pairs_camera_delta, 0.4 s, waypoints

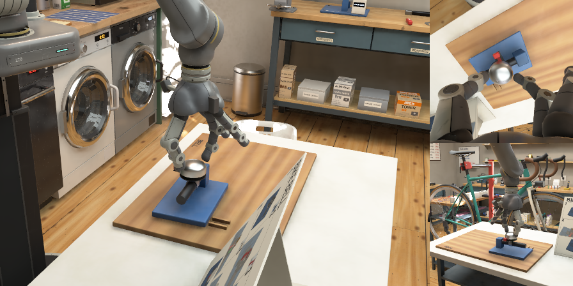R -46 29 1113, -4 91 41, 73 -25 63, 51, tips 0 -38 176, 30 124 157, 0 36 178, -30 125 157. Camera 1478, 4 -91 -42

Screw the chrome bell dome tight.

position x=-2 y=+0 z=+0 rotation rx=+2.1 ry=-46.5 rz=-21.2 grip=+1 thumb thumb_x=+0 thumb_y=+0 thumb_z=+0 index index_x=+0 index_y=+0 index_z=+0 middle middle_x=+0 middle_y=+0 middle_z=+0 ring ring_x=+0 ring_y=+0 ring_z=+0
